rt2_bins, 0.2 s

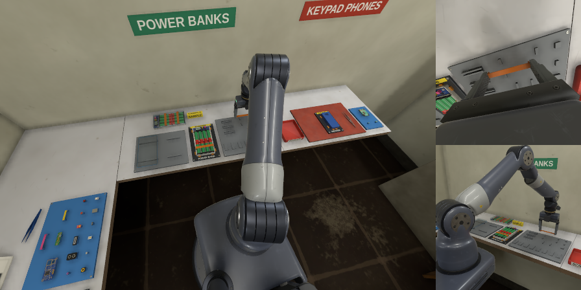R 600 -215 836, -1 0 -100, -12 -99 0, 91. Base. Camera 9 130 1526, 53 -17 -83, -31 -95 0

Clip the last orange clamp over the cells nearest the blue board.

0 121 166 128 128 128 128 67 128 128 128
